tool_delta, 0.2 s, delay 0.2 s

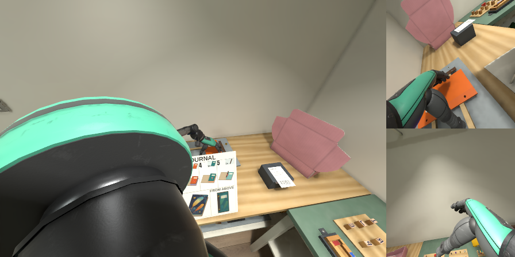R 546 -27 -247, 34 60 73, 94 -24 -24, 96, tips 15 -12 123, 21 106 124, 4 106 125, -13 107 122, -28 104 102. L 106 638 548, 6 99 -8, -99 5 -13, 96, tips 15 16 121, 21 -110 122, 4 -110 124, -12 -111 119, -28 -108 100. Base. Head 58 38. Camera 694, 0 62 79, 100 0 0

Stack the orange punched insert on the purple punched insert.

R500500500 L475470500496492496500t500500500r500500500 B500500500 E499500
